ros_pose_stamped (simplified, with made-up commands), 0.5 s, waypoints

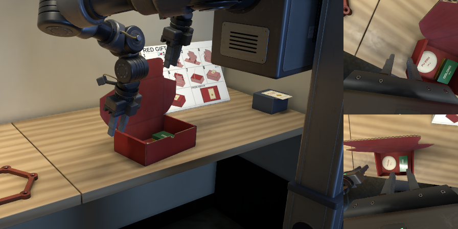R 495 -55 295, 23 5 -97, 20 -98 0, 30. L 487 172 119, 29 5 -96, 16 -99 0, 34. Base. Camera -459 876 590, 67 -66 -33, -69 -72 4
right_pose: {position: {x: 0.4946, y: -0.0550, z: 0.2955}, orientation: {x: -0.988, y: -0.100, z: -0.119, w: 0.012}}
right_gripper: {position: 0.0303}
left_pose: {position: {x: 0.4869, y: 0.1717, z: 0.1194}, orientation: {x: -0.986, y: -0.079, z: -0.147, w: 0.012}}
left_gripper: {position: 0.0344}
base: {forward: 0.0000, left: 0.0000, turn_left: 0.000}

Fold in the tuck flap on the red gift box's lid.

right_pose: {position: {x: 0.5155, y: -0.0363, z: 0.3215}, orientation: {x: -0.992, y: -0.015, z: -0.126, w: 0.002}}
left_pose: {position: {x: 0.4693, y: 0.1679, z: 0.1244}, orientation: {x: -0.956, y: -0.289, z: -0.055, w: -0.001}}
base: {forward: -0.0001, left: 0.0000, turn_left: 0.000}
